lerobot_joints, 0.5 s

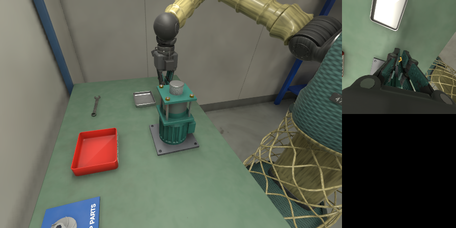R joints 142 67 31 119 -78 -74 -45, 607 -421 892, -1 0 -100, -100 7 1, 8. Torso joints 549. Camera 869 150 1234, -37 -70 -61, -90 43 5
{"j1.pos": 142.0, "j2.pos": 66.6, "j3.pos": 31.1, "j4.pos": 118.7, "j5.pos": -77.8, "j6.pos": -73.8, "j7.pos": -45.5, "grip.pos": 7, "t1.pos": 548.8}

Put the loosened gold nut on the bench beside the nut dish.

{"j1.pos": 136.6, "j2.pos": 62.3, "j3.pos": 22.8, "j4.pos": 118.1, "j5.pos": -82.3, "j6.pos": -60.3, "j7.pos": -0.9, "grip.pos": 0, "t1.pos": 548.3}
